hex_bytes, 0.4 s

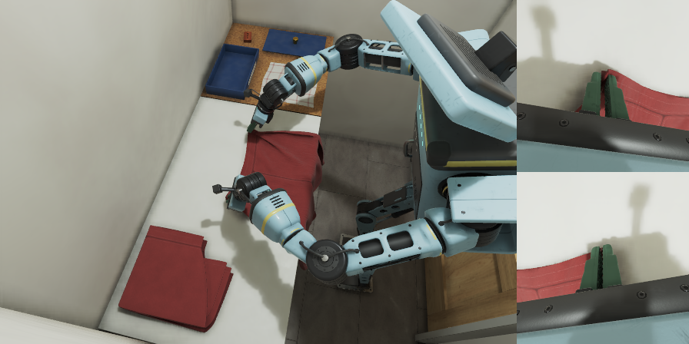R -28 1009 828, -45 89 -7, 21 18 96, 3. L -95 1007 508, -38 89 24, 21 -17 96, 8. Base. Camera 1059, 0 85 52, 100 0 0

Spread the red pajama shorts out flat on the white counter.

800800800800800800FD28028027F9800800800F21800800800
